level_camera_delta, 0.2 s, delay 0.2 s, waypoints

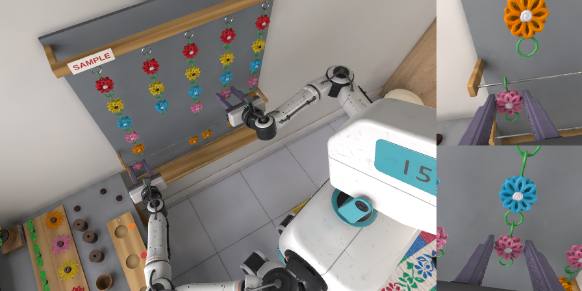R 28 843 673, -45 37 81, 87 0 49, 52. L -325 1056 477, -46 38 81, 87 0 49, 45. Base. Camera 1190, 0 88 47, 100 0 0

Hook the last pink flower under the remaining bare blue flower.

R517507469499500501500 L508489486499500500498 B500500500
